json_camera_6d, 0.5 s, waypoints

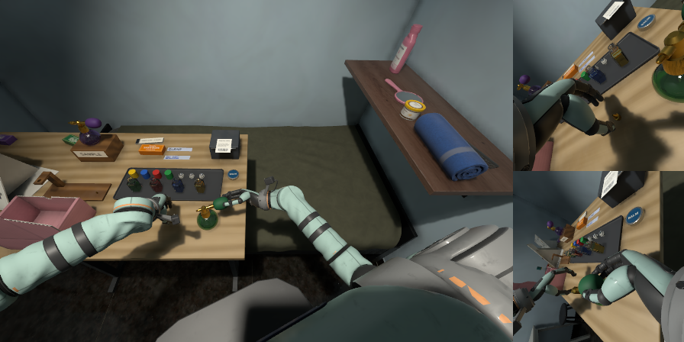R -101 97 642, -92 26 -31, -37 -22 90, 28, tips 14 16 104, 18 57 105, 3 57 105. L -284 135 645, -2 64 77, 21 75 -62, 42, tips 13 -12 105, 20 -67 105, 6 -67 105. Base. Head -24 48. Camera 652, 2 -63 -77
{"right": {"position": [-0.101, 0.097, 0.642], "rotation": [-0.166, -0.940, -0.298, -0.367, -0.221, 0.904], "gripper": 0.028, "thumb": [0.014, 0.016, 0.104], "index": [0.018, 0.057, 0.105], "middle": [0.003, 0.057, 0.105]}, "left": {"position": [-0.284, 0.135, 0.645], "rotation": [0.976, -0.153, 0.153, 0.215, 0.755, -0.620], "gripper": 0.042, "thumb": [0.013, -0.012, 0.105], "index": [0.020, -0.067, 0.105], "middle": [0.006, -0.067, 0.105]}, "base": [0.000, 0.000, 0.000], "head": [-0.421, 0.837]}

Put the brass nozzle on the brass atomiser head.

{"right": {"position": [-0.101, 0.097, 0.642], "rotation": [-0.167, -0.940, -0.297, -0.367, -0.221, 0.904], "gripper": 0.013, "thumb": [0.017, 0.043, 0.096], "index": [0.017, 0.038, 0.099], "middle": [0.004, 0.049, 0.101]}, "left": {"position": [-0.287, 0.162, 0.680], "rotation": [0.976, -0.154, 0.153, 0.216, 0.754, -0.620], "gripper": 0.025, "thumb": [0.013, -0.020, 0.105], "index": [0.020, -0.057, 0.105], "middle": [0.006, -0.057, 0.105]}, "base": [0.000, 0.000, 0.000], "head": [-0.418, 0.836]}
